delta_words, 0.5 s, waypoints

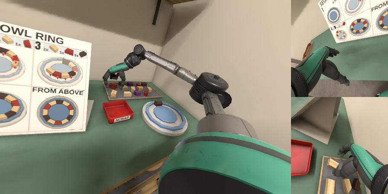R -113 243 490, 0 100 -1, -100 0 -9, 56, tips 15 11 124, 24 82 125, 6 82 125, -10 40 66, -21 39 59. L -321 189 -25, 0 100 0, 78 1 -63, 96, tips 15 12 123, 21 -106 124, 4 -106 125, -13 -107 122, -28 -104 102. Base. Head -52 18. Camera 314, 12 48 87, 97 -25 0

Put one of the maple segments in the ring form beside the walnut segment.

R right 3 down 9 near 2 tipaway 0 close 7t500506500i500494500m500494500r500500500l501500500 L right 0 tipaway 0 B500500500
